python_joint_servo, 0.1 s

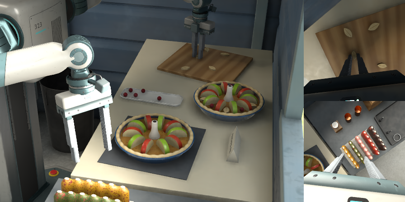R joints 117 65 -103 105 -86 95 -112, 577 -453 219, 15 -9 -99, -50 -87 0, 80. L joints 92 84 -99 102 -91 84 -83, 475 590 29, 0 0 -100, 98 -20 0, 19. Torso joints 633. Base. Camera 1140 -1304 958, -37 78 -51, 90 43 1
right.servo_j([2.042, 1.141, -1.792, 1.828, -1.494, 1.661, -1.955])
right.gripper.move(0.080)
left.servo_j([1.611, 1.472, -1.723, 1.787, -1.590, 1.461, -1.456])
left.gripper.move(0.019)
torso.move(0.633)
base.move(0.000, 0.000, 0.000)

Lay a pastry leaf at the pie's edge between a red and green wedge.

left.servo_j([1.626, 1.475, -1.709, 1.789, -1.582, 1.490, -1.458])
left.gripper.move(0.016)
